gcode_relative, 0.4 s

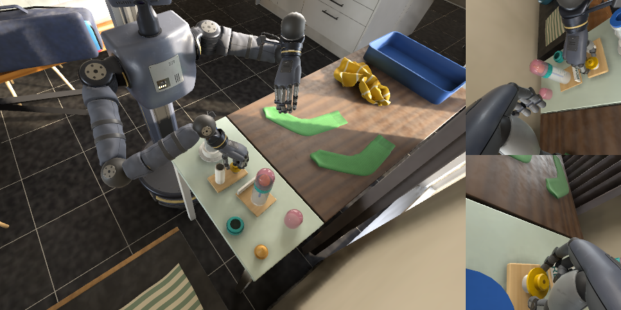R 527 20 44, 20 -13 -97, 59 81 1, 25, tips 15 19 124, 16 74 125, 6 44 67, -10 40 60, -21 40 54. L 520 224 252, 30 16 -94, -47 88 0, 73, tips 15 -3 124, 21 -90 126, 4 -91 125, -12 -91 122, -28 -93 108. Base. Camera 868 -313 825, -41 38 -83, 62 78 5

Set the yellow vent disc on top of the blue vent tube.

T1 G91 G1 X-0.4 Y0.7 Z9.6 A0.0 B0.0 C0.0 S10.1
T1 M100 (index) -0.5 0.9 0.8
T1 M100 (middle) 0.0 1.1 -3.9
T1 M100 (ring) -0.9 1.6 -1.9
T1 M100 (little) -0.3 1.1 -2.4
T2 G91 G1 X0.0 Y0.0 Z0.0 A0.0 B0.0 C0.0 S72.8
